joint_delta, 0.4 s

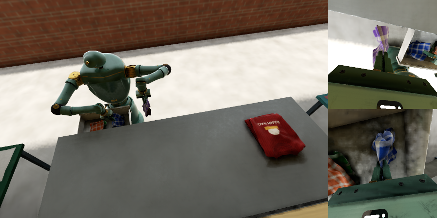R joints 100 26 -109 123 -128 65 -96, 389 -2 745, 0 35 -94, 0 94 35, 4. L joints 136 72 -99 125 152 -125 97, 420 318 970, 0 0 -100, -1 -100 0, 3. Torso joints 184. Base. Camera 1302 377 1955, -62 7 -78, 16 99 -4

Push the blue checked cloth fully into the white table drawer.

R439594486518465396474502 L500500500500500500501497
